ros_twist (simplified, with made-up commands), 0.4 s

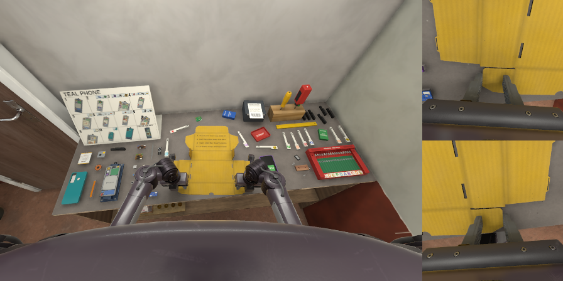R 370 -150 815, 0 9 -100, -2 -100 -9, 36. L 372 147 815, -1 -9 -100, -1 -100 9, 36. Base. Head 0 57. Camera 122 1 1613, 54 0 -84, 0 -100 0

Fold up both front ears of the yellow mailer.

right_twist: {linear: {x: 0.001, y: -0.001, z: 0.017}, angular: {x: 0.00, y: 0.00, z: 0.00}}
right_gripper: {position: 0.035}
left_twist: {linear: {x: 0.000, y: 0.000, z: 0.017}, angular: {x: 0.00, y: 0.00, z: 0.00}}
left_gripper: {position: 0.035}
cmd_vel: {linear: {x: 0.000, y: 0.000}, angular: {z: 0.000}}
head: {pan: 0.00, tilt: 0.00}
